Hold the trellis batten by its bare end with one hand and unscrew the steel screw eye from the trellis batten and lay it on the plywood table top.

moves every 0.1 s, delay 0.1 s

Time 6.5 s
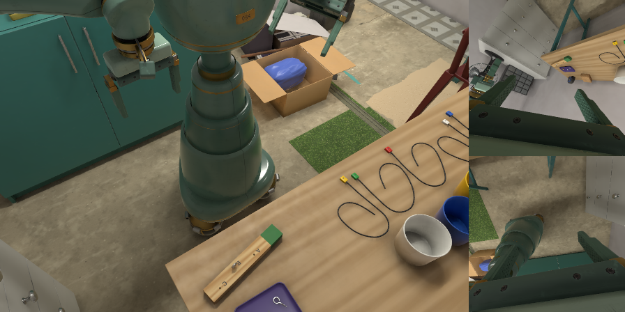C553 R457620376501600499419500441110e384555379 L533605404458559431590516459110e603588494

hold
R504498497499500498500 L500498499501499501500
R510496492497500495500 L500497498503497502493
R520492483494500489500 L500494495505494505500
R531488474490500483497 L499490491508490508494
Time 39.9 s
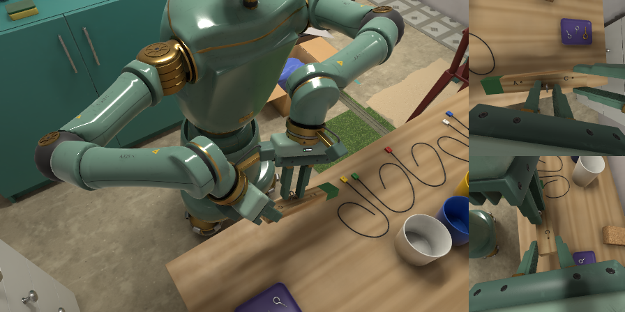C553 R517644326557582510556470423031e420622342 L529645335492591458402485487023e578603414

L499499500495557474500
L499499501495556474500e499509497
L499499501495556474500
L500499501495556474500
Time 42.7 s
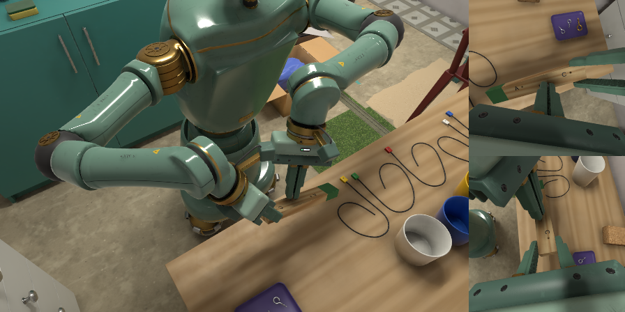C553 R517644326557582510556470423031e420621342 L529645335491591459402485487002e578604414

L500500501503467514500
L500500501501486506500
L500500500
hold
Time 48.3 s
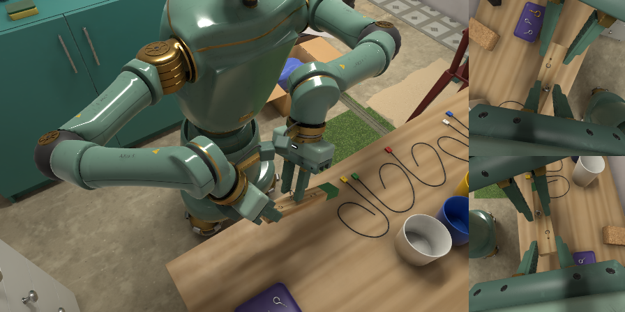C553 R517644326557582510556470423031e420621342 L529645335492591459442529576023e578610412

L500499500495556474500
L500499501495555475500
L499499501495556474500
L499499501494557474500e499507498
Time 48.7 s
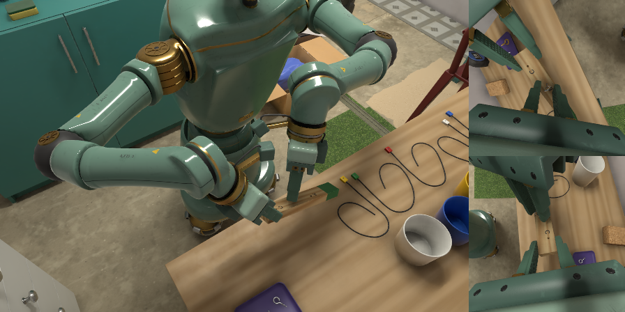C553 R517644326557582510556470423031e420621342 L529645335491591459527542587023e578615411

L499499500495552476478
L501499500497533485500
L500500501499513494500
hold
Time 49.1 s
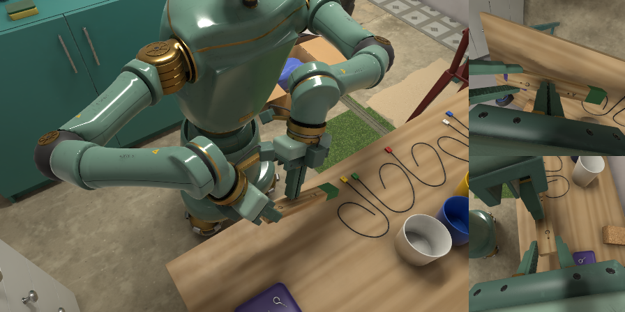C553 R517643326557582510556470423031e420621342 L529645335491591459581531551003e577618410

L499500501500496502500
L499500500502477510500
L500499500504457520500
L499499501505446525500
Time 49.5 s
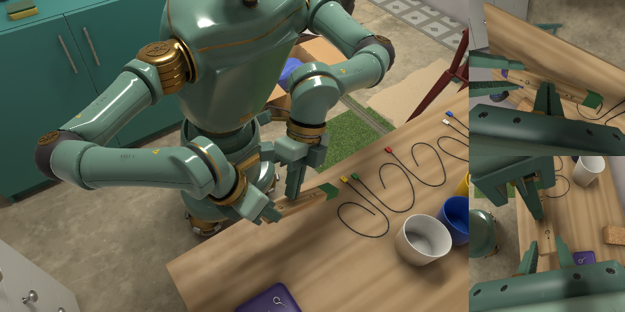C553 R517644326557582510557470423031e420621342 L529645335492591459565536566002e577617410

L500499501505443526500
L499500501505443525500
L500500500505444525500
L500500500505444525500
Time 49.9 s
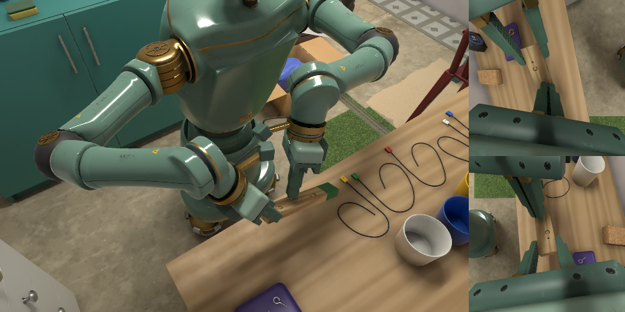C553 R517644326557582510557470423031e420621342 L529645335492591459482540590003e578613411

L500499501505443526500
L500499501505443526500
L500500501505443526500
L500500500505444525500
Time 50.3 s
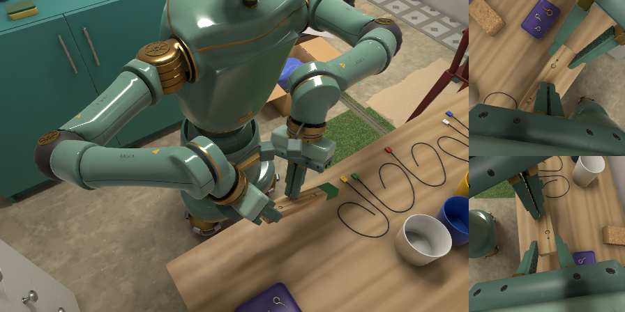C553 R517644326557582510556470423031e420621342 L529645335491591459412513546002e579608412

L500500500505444525500e497483504
L500500501504443525500
L500500501504447524500
L500500501503466515500
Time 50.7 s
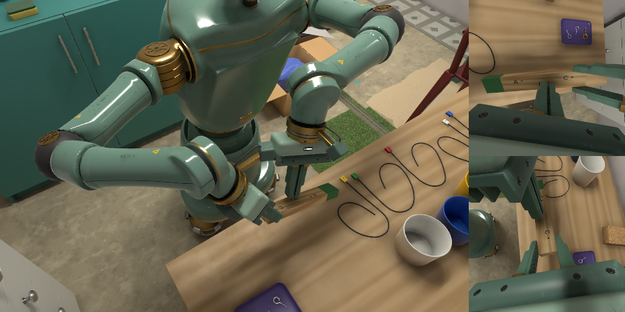C553 R517644326557582510557470423031e420621342 L529645335492591458408477468003e578602414

L500500500501486506500
hold
hold
L500500500500500499520
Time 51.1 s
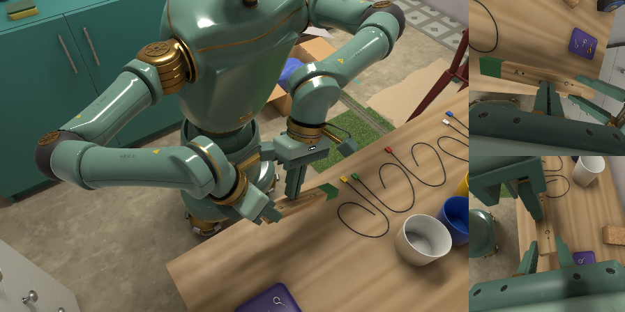C553 R517644326557582510557470423031e420621342 L529645335491591459420469449002e578600415

hold
hold
L500499501
L500499501499504498500
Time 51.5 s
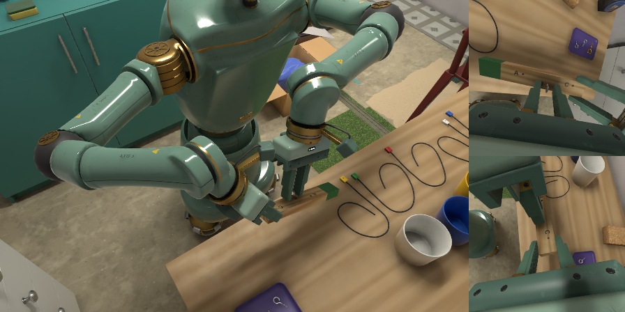C553 R517643326557582510556470423031e420621342 L529645335492591459419470449022e577600415

L500499501498523490500
L499499501496543481500
L500499501495554475500
L500499500495556474500
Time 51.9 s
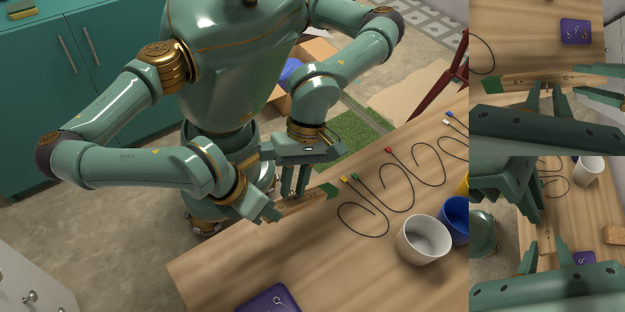C553 R517644326557582510556470423031e420621342 L529645335491591458402485488022e578603414

L499499500495556474500
L499499501495556474500
L500499501495556474500
L500499501495556474500
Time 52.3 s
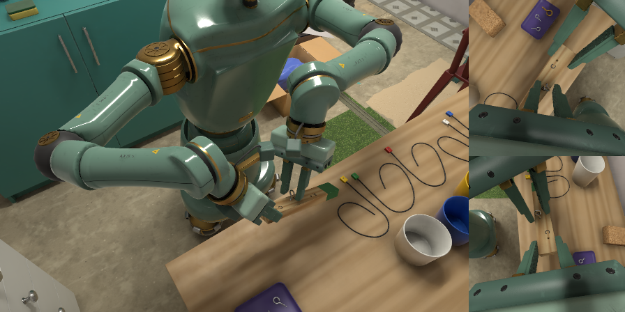C553 R517644326557582510556470423031e420621342 L529645335492591458426522563022e579609412

L499499500495556474500
L499499500495556474500
L500500501495556474500
L500500501495556474500
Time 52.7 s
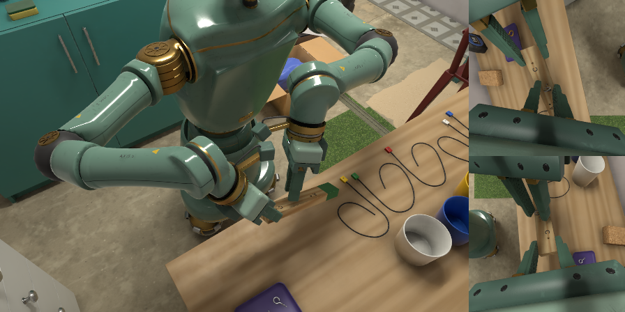C553 R517644326557582510556470423031e420621342 L529645335492591459505542591022e578614411

L500499500495556474500e499507499
L499499500495552476478
L500499501497533485500
L500499501499513494500
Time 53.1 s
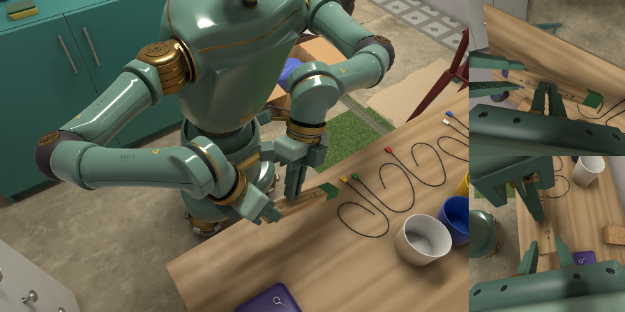C553 R517644326557582510556470423031e420621342 L529645335492591459578532554003e577618410

hold
L499499501500496502500
L499500501502477511500
L500499501504457520500
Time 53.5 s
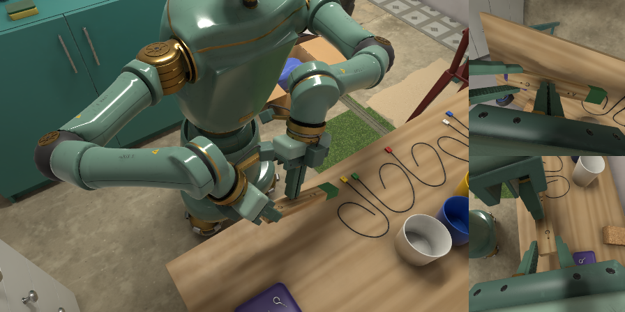C553 R517644326557582510557470423031e420621342 L529645335492591458577532555003e577618410

L500499501505446525500
L499499501505444525500
L499500501505444525500
L500499500505444526500
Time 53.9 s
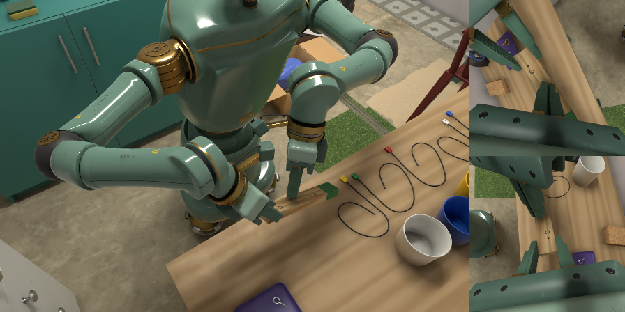C553 R517644326557582510557470423031e420621342 L529645335492591459505542591003e578614411

L500499500505443526500
L500499501505443525500
L499500501505443525500
L500500501505444526500
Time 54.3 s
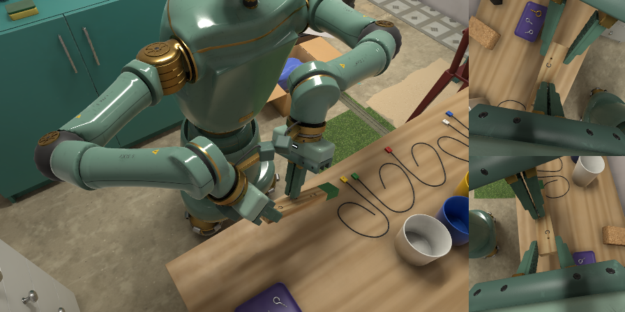C553 R517644326557582510557470423031e420621342 L529645335492591459425522562003e579610412

L500500500505444526500
L500500500505444525500
L500499501504444525500e497482504
L500499501504447524500
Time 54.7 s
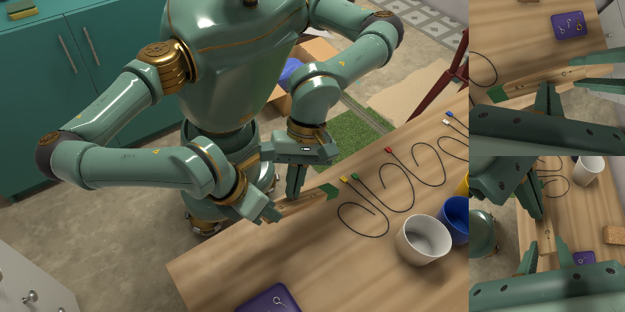C553 R517644326557582510556470423031e420621342 L529645335491591459402485487003e578605413

L500499501502466515500
L500500500501486506520
L500500500
hold
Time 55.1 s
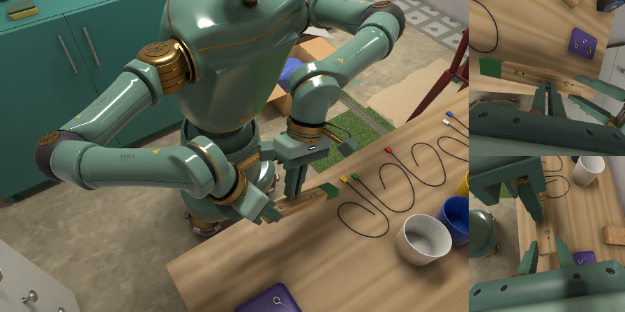C553 R517644326557582510556470423031e420621342 L529645335491591459420469449021e578600415

hold
L500499501499504498500
L500499501498523489500
L500499501496543480500
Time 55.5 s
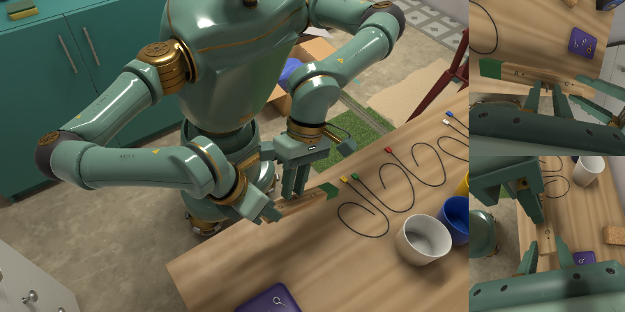C553 R517643326557582510556470423031e420621342 L529645335492590458416471454023e578600415

L499499500495554475500
L500499500495556474500
L499499501495556474500
L499499501495556474500
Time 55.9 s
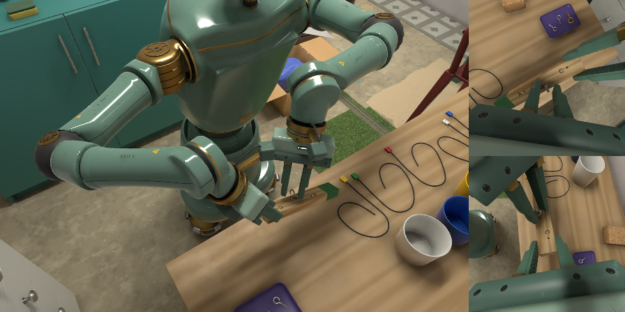C553 R517644326557582510556470423031e420621342 L529645335492591458404504528023e579606413

L499499500495556474500
L500500500495556474500
L500500501495556474500
L500499501495556474500
